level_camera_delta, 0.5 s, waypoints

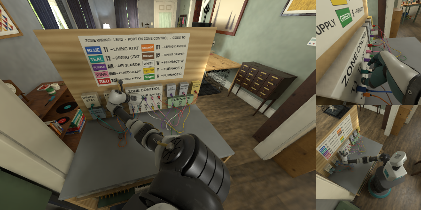R -155 497 680, -5 72 69, 100 0 7, 29, tips 15 16 124, 15 77 125, 7 44 71, -10 40 66, -21 39 59. Base. Head -63 39. Camera 1557, 0 63 77, 100 0 0

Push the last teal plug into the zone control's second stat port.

R515476440508480499498t500502500i500499500m500500502r500500501l500500500 B500500500
